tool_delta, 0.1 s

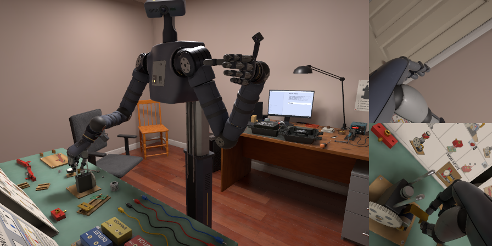R -502 441 983, -16 98 13, -68 -1 -73, 5, tips 15 32 124, 16 59 125, 6 44 71, -10 40 63, -21 39 57. L 82 -14 593, -95 -8 -30, -30 1 95, 96, tips 15 12 123, 21 -106 124, 4 -106 125, -13 -107 122, -28 -104 102. Base. Camera 1383, 0 23 97, 100 2 0

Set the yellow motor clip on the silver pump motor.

R501500504501501501495t500503499i500497499m500500500r500500500l500500500 L500500500 B500500500
